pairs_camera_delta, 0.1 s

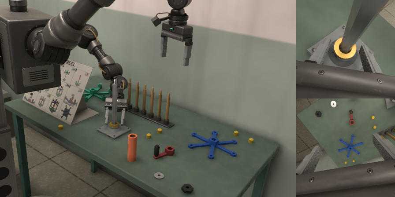R 94 -147 1136, -6 91 40, -61 -35 71, 110. L -161 114 1511, -6 88 -47, -100 -6 0, 63. Base. Camera 766, 6 -91 -40

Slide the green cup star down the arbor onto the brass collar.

R: position x=+0 y=+0 z=+0 | L: position x=+0 y=-7 z=+4 | base forward=+0 left=+0 turn_left=+0.0
